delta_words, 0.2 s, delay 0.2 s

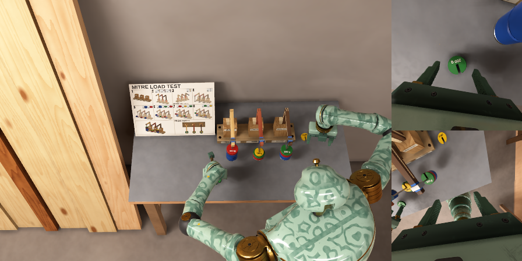R 458 1647 845, 4 100 -5, 98 -5 -17, 78. L 7 1898 802, 1 95 30, 100 0 -4, 78. Base. Camera 1961, -4 87 49, 100 5 0

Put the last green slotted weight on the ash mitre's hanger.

R right 0 tipaway 0 L right 3 down 35 away 5 B500500500
